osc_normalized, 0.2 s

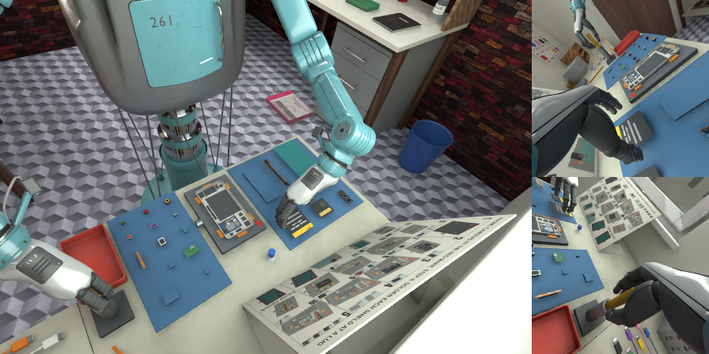R 492 -365 125, 2 1 -100, 87 50 2, 32, tips 15 23 125, 24 70 126, 7 71 126. L 524 65 51, 1 0 -100, -9 100 0, 81, tips 15 1 124, 21 -94 125, 4 -94 125. Base. Camera 761 -257 641, -47 42 -77, 58 81 9

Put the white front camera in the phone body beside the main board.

[0.000, 0.000, 0.000, 0.000, 0.000, 0.000, 0.29, 0.000, 0.000, 0.000, -0.006, -0.001, 0.000, 0.000, 0.000, 0.000, 0.000, 0.000, 0.000, 0.000, 0.000, 0.000, -0.68, 0.000, 0.000, 0.000, 0.000, 0.000, 0.000, 0.000, 0.000, 0.000, 0.000, 0.000, 0.000]
